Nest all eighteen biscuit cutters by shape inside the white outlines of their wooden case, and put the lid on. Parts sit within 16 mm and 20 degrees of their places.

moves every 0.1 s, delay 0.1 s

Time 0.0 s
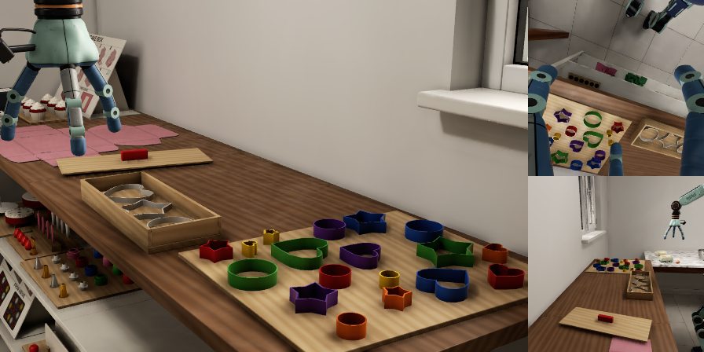C515 R432547491501600500460500592142t500418647i571541647m429541647e353452478

hold
B500499502
B501498506
B502497512
B503495519
B504492525
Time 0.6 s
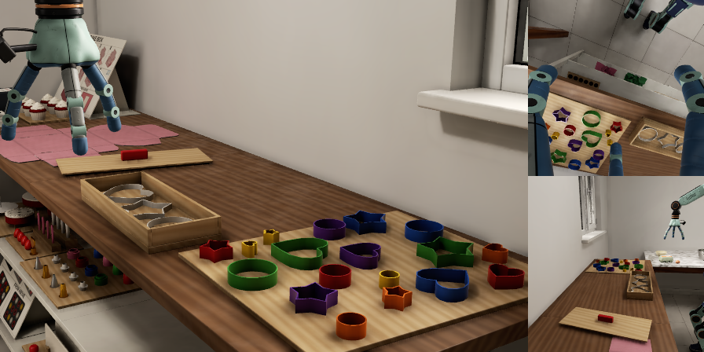C515 R432547492501600500458500591142t500418647i571541647m429541647e353452478

B504490531
B505489537
B506487543
B508486548
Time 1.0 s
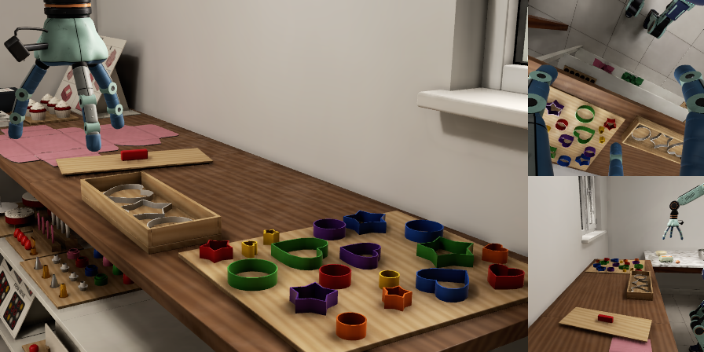C515 R434547497501600500450500587142t500418647i571541647m429541647e356452475

B509484553
B509483558
B509482562
B510481566
